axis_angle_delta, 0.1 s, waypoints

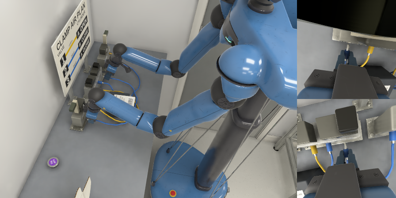R 608 -227 53, 33 -1 -94, 1 -100 1, 14. L 607 85 52, 21 -8 -98, 0 -100 8, 14. Base. Camera 295 773 1109, 4 -64 -77, -98 -16 8

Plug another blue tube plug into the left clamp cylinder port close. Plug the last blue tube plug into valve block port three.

right position: 0.7 0.0 0.1; rotation: -0.47 0.88 0.01 0.3; gripper: 0.0
left position: 0.7 0.0 0.0; rotation: -0.96 0.28 -0.01 0.7; gripper: 0.0
base: 0.1 0.0 0.0
